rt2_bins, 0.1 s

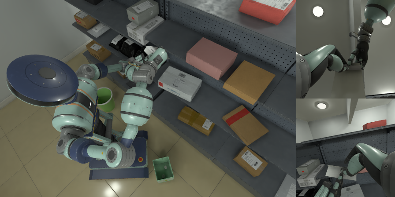R 517 154 1473, -12 80 -59, 85 39 36, 8, tips 15 30 124, 15 63 125, 6 44 75, -10 40 67. L 489 158 1439, 79 5 61, 58 29 -76, 0, tips 14 -44 124, 17 -52 126, 6 -45 63, -10 -44 55. Camera 527 -483 2091, -8 52 -85, 99 -3 -10

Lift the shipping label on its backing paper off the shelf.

0 128 128 128 128 128 128 234 128 128 128 128 128 128 128 128 128 128 128 128 128 128 128 128 128 128 255 128 128 128 128 128 128 128 128 128 128 128 128
